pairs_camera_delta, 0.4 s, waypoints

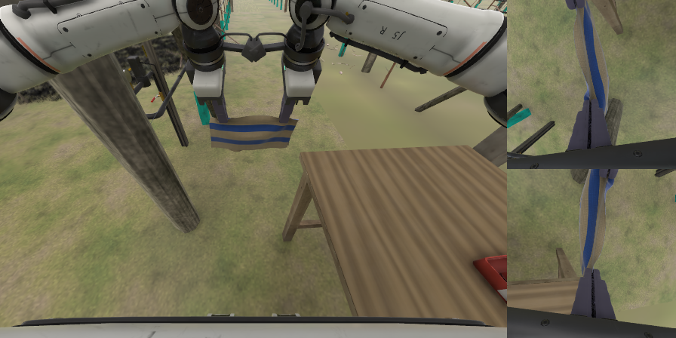R 86 -145 474, 0 36 93, 0 -93 36, 2. L -86 -146 474, 0 36 93, 0 93 -36, 2. Base. Head 0 49. Camera 472, 0 -66 -75

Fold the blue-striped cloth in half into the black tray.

R: position x=+1 y=+0 z=+0 grip=-2 | L: position x=+1 y=-1 z=+0 rotation rx=+0.0 ry=-0.1 rz=+0.0 grip=-2 | base forward=+5 left=+0 turn_left=-7.1 | head pan=+0.1 tilt=+0.0
